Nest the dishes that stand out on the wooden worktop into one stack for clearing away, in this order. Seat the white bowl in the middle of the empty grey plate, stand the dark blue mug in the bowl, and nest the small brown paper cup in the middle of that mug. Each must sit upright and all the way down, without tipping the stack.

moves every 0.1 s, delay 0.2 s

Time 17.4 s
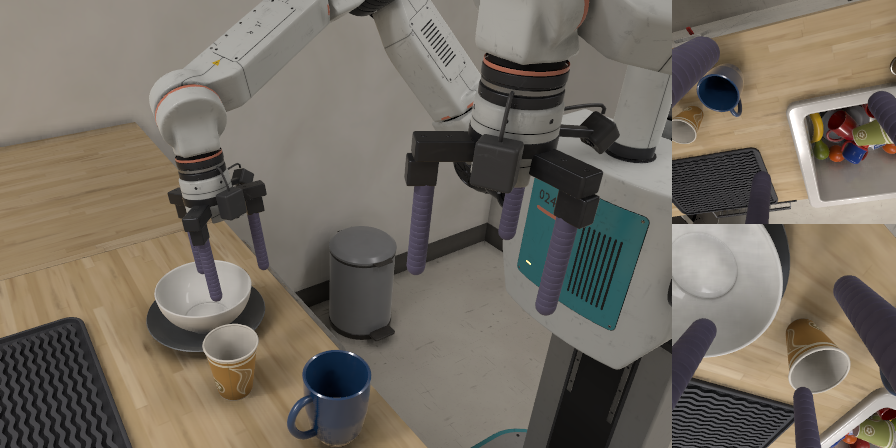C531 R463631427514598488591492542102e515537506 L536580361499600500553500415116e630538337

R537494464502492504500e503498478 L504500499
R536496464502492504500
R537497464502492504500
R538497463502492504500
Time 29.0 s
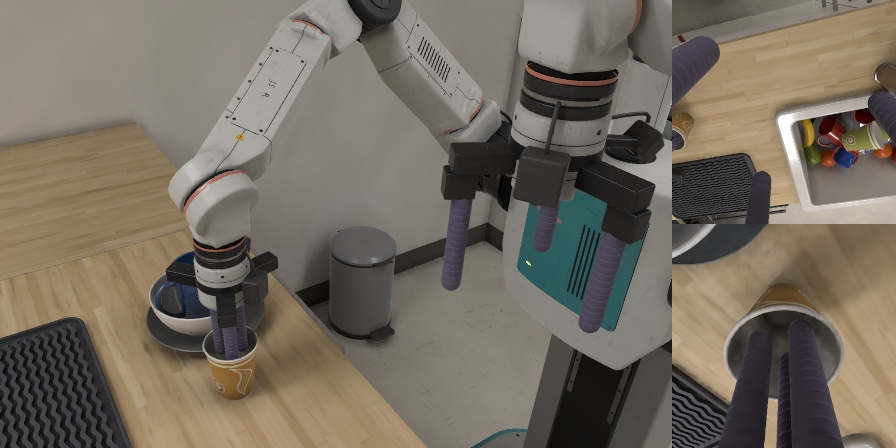C531 R465647405500600500575500566016e509543485 L541580357500600500553500415116e634541333

R501499501500500500514
hold
hold
hold
R501497501
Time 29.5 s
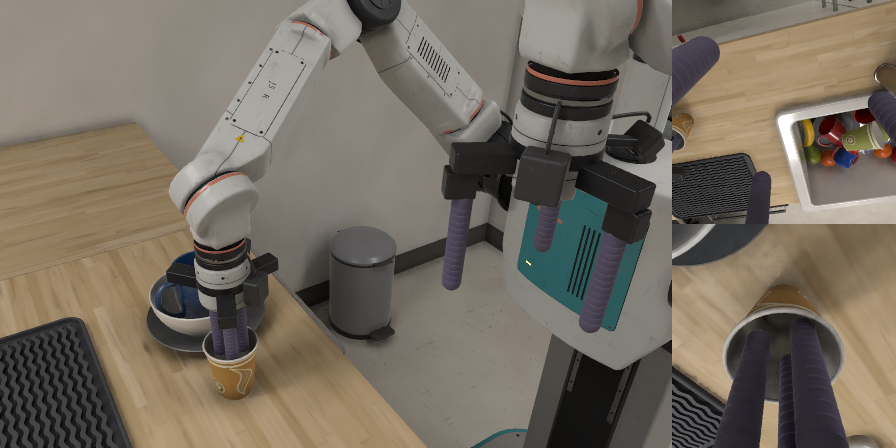C531 R465647406500600500575500566027e508543485 L541580357500600500553500415116e634541333

R500485502
R499471504e508492504
R497459509e511489508
R494453515e512489513
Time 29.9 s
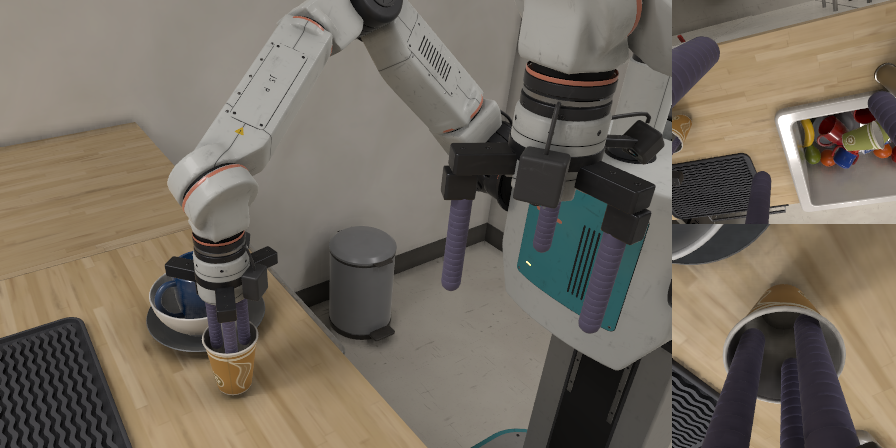C531 R465643406500600500575500566027e509543486 L541580357500600500553500415116e634541333

R491453520e510490516
R489456525500500500500e509492516
R485463532
R482473538
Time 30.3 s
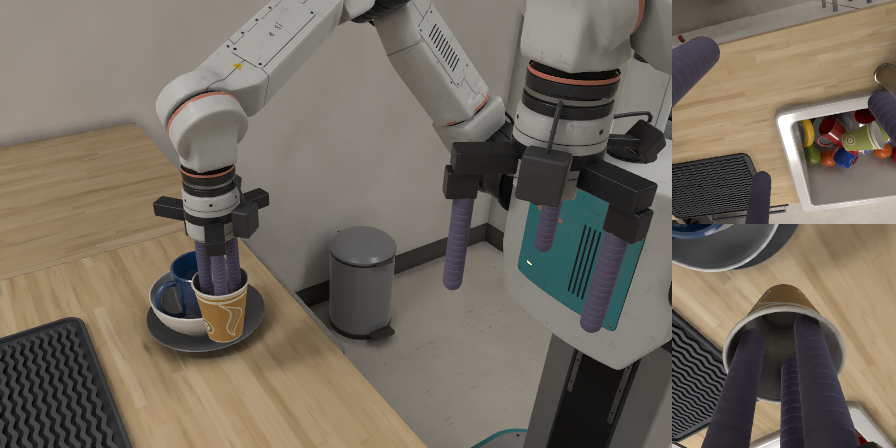C531 R462623413500600499575500566027e515537492 L542580357500600500553500415116e634541333

R479486543
R479497545
R482501539
R487501529
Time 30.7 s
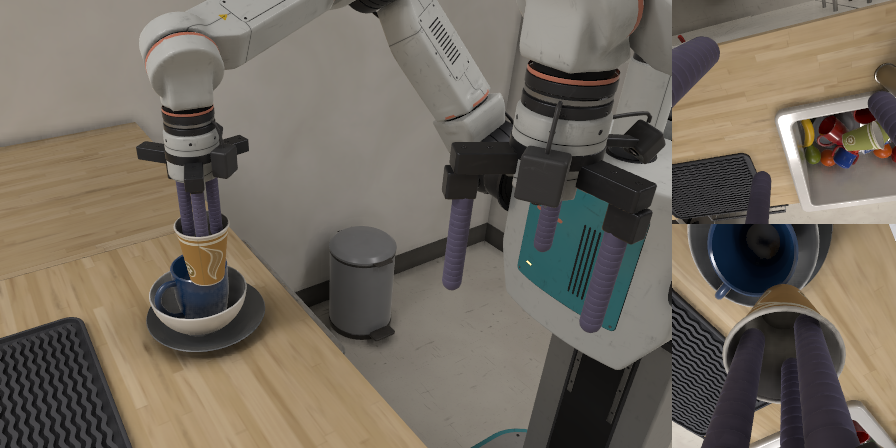C531 R453614430500600499575501566027e517536503 L542580357500600500553500415116e634541333

R494501515
hold
R501499500
hold
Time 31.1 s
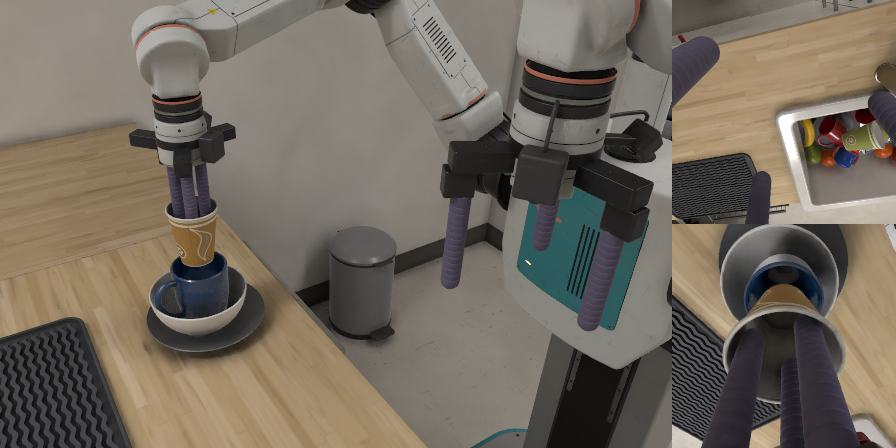C531 R448614440500600499575500566027e516537511 L541580357500600500553500415116e634541333

hold
R501511501e497501496
R501524500
R501533500
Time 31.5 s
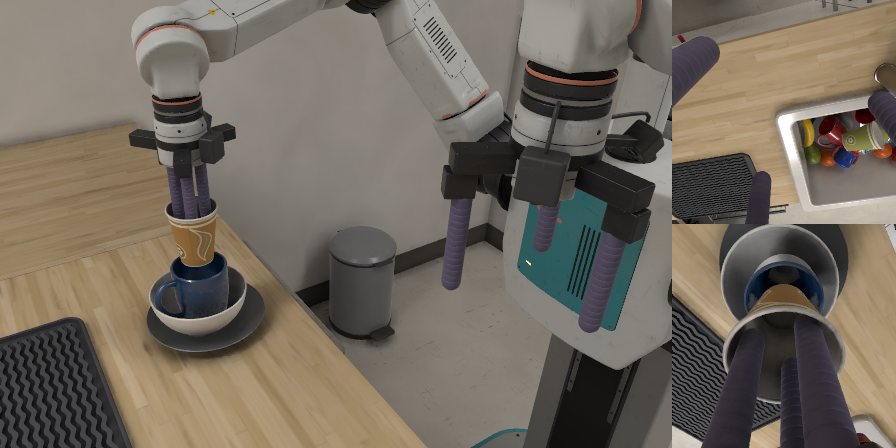C531 R448615440500600499575500566027e516537511 L541580357500600500553500415116e634541333

R501537500500500500500
R501535500
R501529500
R502523500
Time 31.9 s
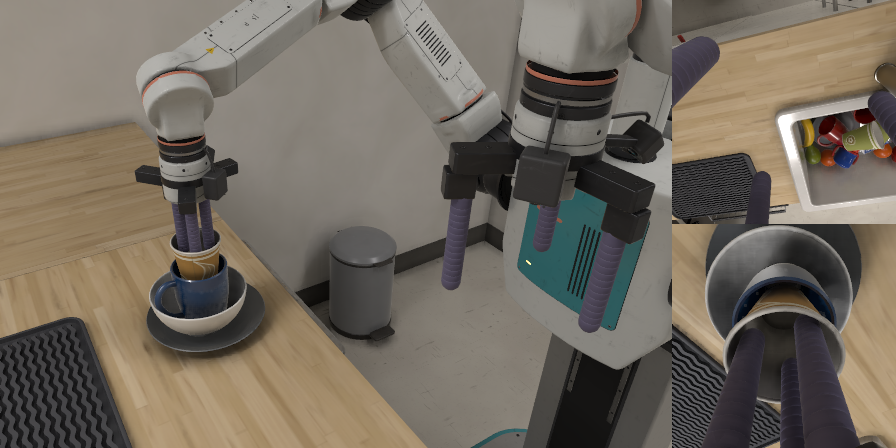C531 R448630440501600500575500566027e513540511 L541580357500600500553500415116e634541333

R502519500
R502514500
R501509500
hold
